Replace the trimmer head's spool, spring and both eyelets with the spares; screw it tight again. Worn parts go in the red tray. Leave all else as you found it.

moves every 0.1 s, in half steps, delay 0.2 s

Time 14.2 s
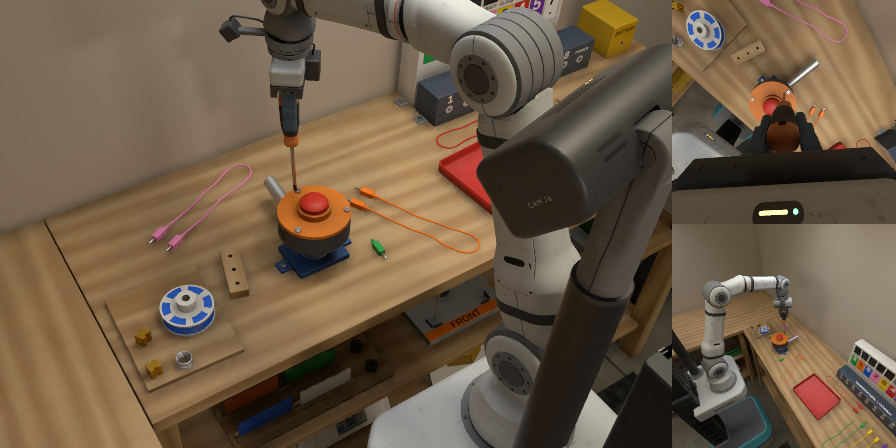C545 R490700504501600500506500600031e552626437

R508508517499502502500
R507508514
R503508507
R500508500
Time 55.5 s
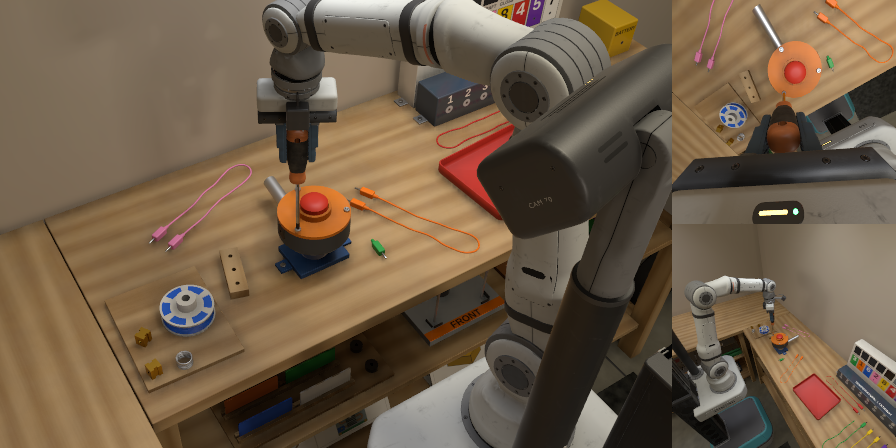C545 R494702484500600500600500506031e561622424

R504496498500608500500
R504498498499616502500
R502498497499618502500
R502498497499618502500
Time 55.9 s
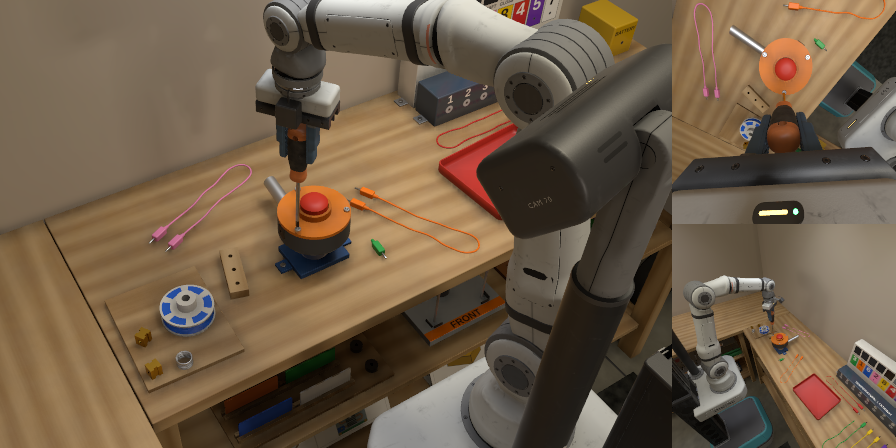C545 R494701484500600500585500447031e562621423

R501500496500618500500
R501500496498618499500
R501500496499618502500
R499500497499618502500
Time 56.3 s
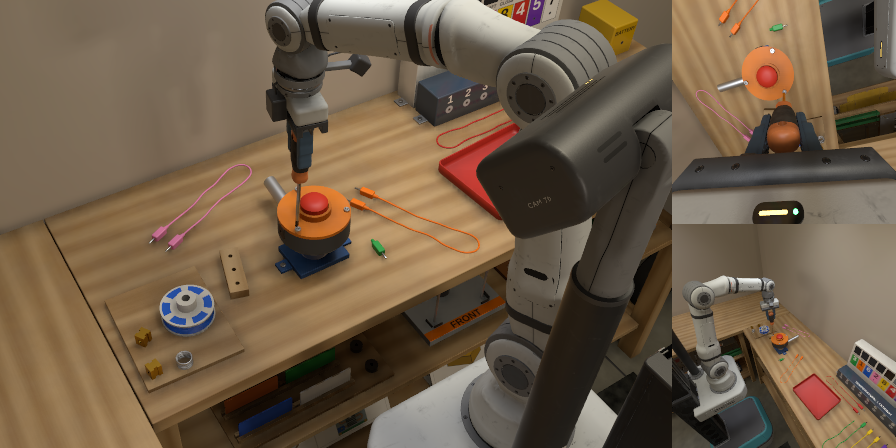C545 R494701483500600501514501401031e562621423

R499498494499618502500
R496500495500618500500
R497500498500618500500
R497500498499620502500
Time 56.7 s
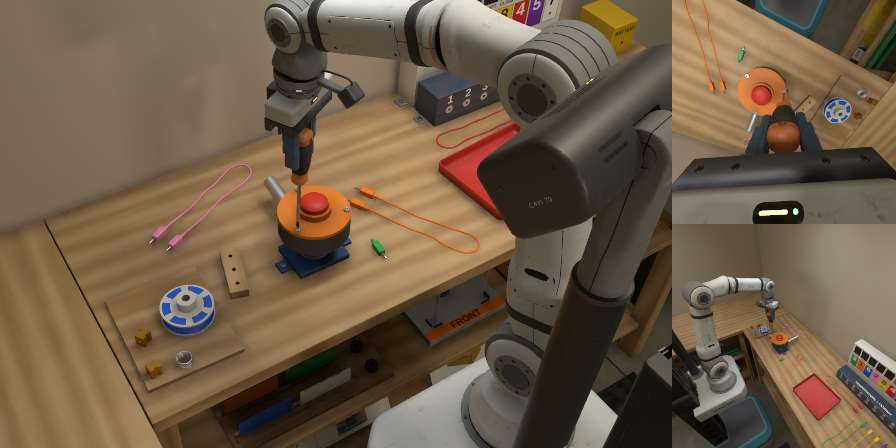C545 R494701482500600500434500425031e562621423

R497498501499620502500
R497498501499618502500
R496500502500618500500
R496500502500618500500
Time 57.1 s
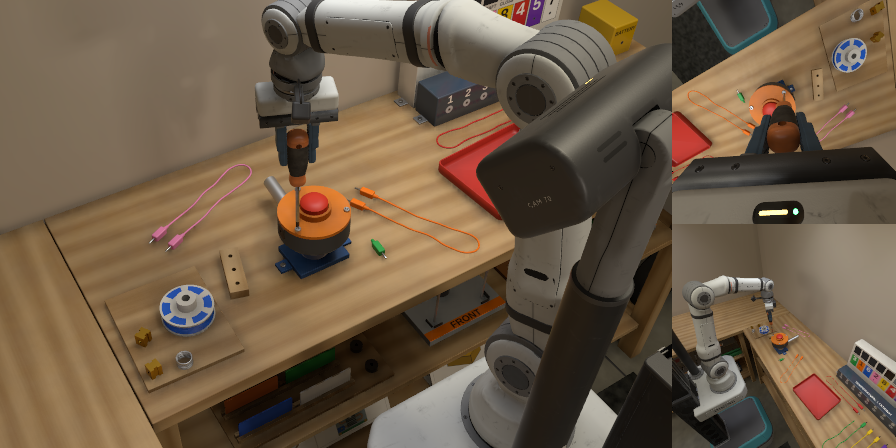C545 R493701482500600500400500502031e562621423

R496498502501618503500
R498498503501618503500
R499500502500616500500
R499506502500604500500
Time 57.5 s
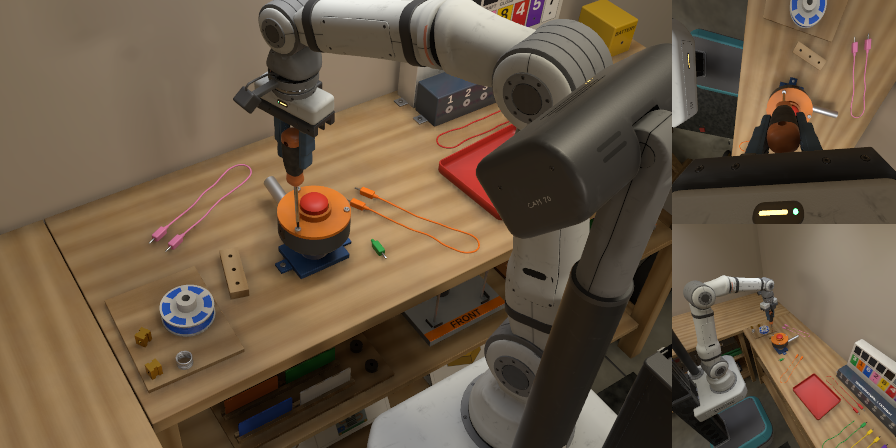C545 R493701482500600500437500578031e562621423

R499510502500564500500
R502512501500516500500
R501508498500460500500
R502506497500416500500
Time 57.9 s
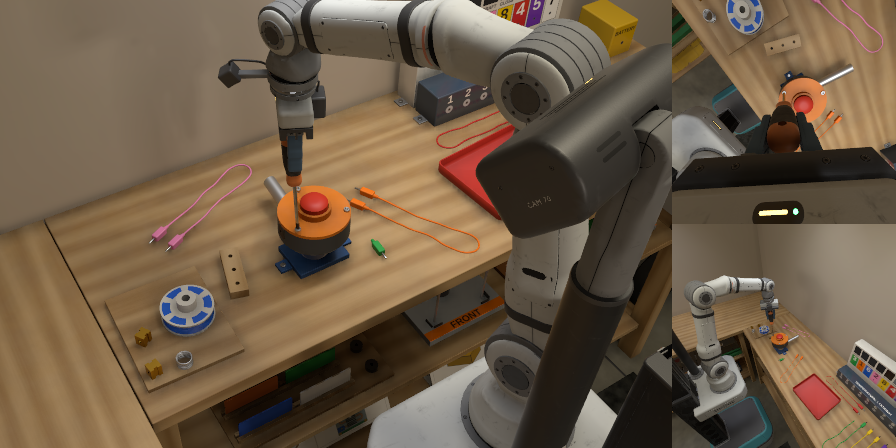C545 R492702483500600500492500600031e561622424

R502506497499390497500
R502506497499382497500
R502506497501380498500
R504506498501380498500
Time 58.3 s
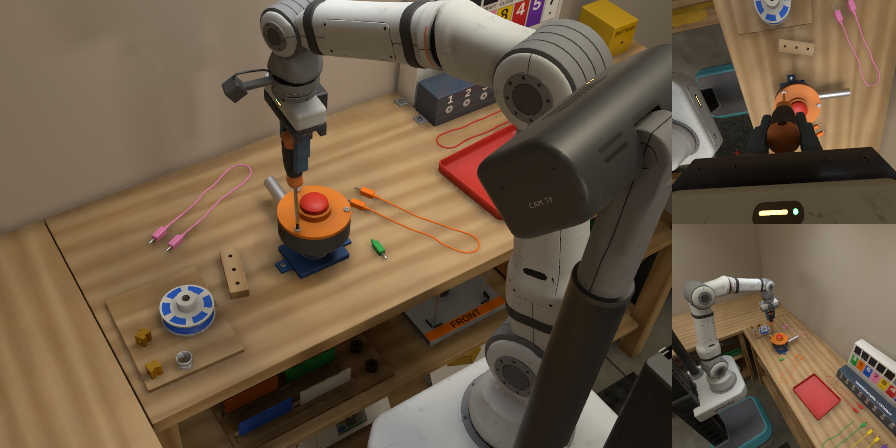C545 R493702482500600500436500577031e561621424

R503506499501378498500
R503506502501378498500
R503506502500378500500
R503506502500380500500
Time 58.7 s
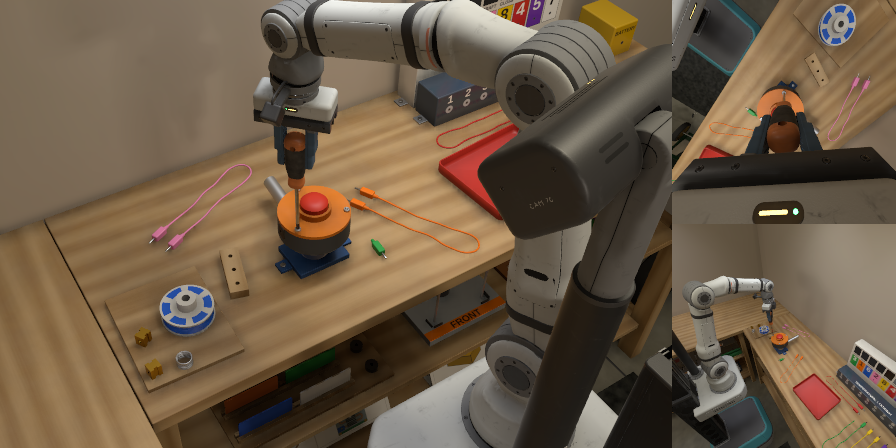C545 R493702481500600500400500501031e562621423

R503506502501380498500
R502506504501378498500
R502506504500378500500
R501506506500380500500
